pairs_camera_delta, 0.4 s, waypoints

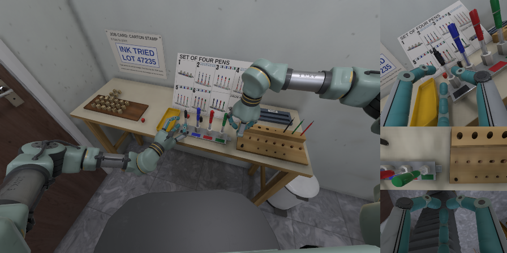R 193 16 598, -1 66 75, 69 55 -48, 13, tips 0 -14 132, 12 7 132, -12 8 132. L -48 -12 694, 53 -63 56, 85 40 -35, 36, tips 0 26 146, 23 -13 146, -23 -13 147. Base. Camera 594, 0 -66 -75

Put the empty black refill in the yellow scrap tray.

R: position x=-126 y=-49 z=+4 rotation rx=-0.3 ry=+20.0 rz=+22.4 grip=+1 thumb thumb_x=+0 thumb_y=+0 thumb_z=+0 index index_x=+0 index_y=+0 index_z=+0 middle middle_x=+0 middle_y=+0 middle_z=+0 | L: position x=-1 y=+0 z=+1 rotation rx=-0.1 ry=+0.1 rz=+0.0 thumb thumb_x=+0 thumb_y=+0 thumb_z=+0 index index_x=+1 index_y=+0 index_z=+0 middle middle_x=+0 middle_y=+0 middle_z=+0 | base forward=+0 left=+0 turn_left=+0.0
